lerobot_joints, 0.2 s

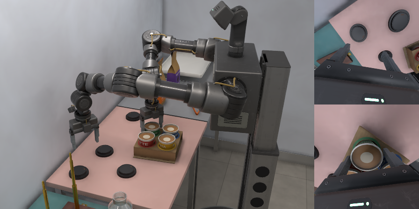R joints 95 10 -113 115 -68 -5 63, 415 -85 82, 0 0 -100, -76 -64 0, 94. L joints 103 9 -128 59 -65 29 -88, 660 200 157, 0 0 -100, -76 -65 0, 94. Torso joints 733. Base. Camera 162 1472 1058, 13 -87 -47, -99 -15 1
{"right_j1.pos": 95.1, "right_j2.pos": 9.8, "right_j3.pos": -113.3, "right_j4.pos": 115.1, "right_j5.pos": -67.7, "right_j6.pos": -4.8, "right_j7.pos": 63.2, "right_grip.pos": 85, "left_j1.pos": 103.1, "left_j2.pos": 9.1, "left_j3.pos": -127.9, "left_j4.pos": 58.9, "left_j5.pos": -64.8, "left_j6.pos": 29.0, "left_j7.pos": -87.8, "left_grip.pos": 85, "t1.pos": 732.5, "forward.pos": 0.0, "left.pos": 0.0, "turn_left.pos": 0.0}

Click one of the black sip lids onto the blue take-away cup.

{"right_j1.pos": 98.0, "right_j2.pos": 10.4, "right_j3.pos": -111.3, "right_j4.pos": 117.1, "right_j5.pos": -69.0, "right_j6.pos": -1.9, "right_j7.pos": 64.8, "right_grip.pos": 85, "left_j1.pos": 103.2, "left_j2.pos": 9.3, "left_j3.pos": -127.8, "left_j4.pos": 59.3, "left_j5.pos": -64.8, "left_j6.pos": 28.8, "left_j7.pos": -87.6, "left_grip.pos": 85, "t1.pos": 732.6, "forward.pos": -0.2, "left.pos": 0.0, "turn_left.pos": 0.0}
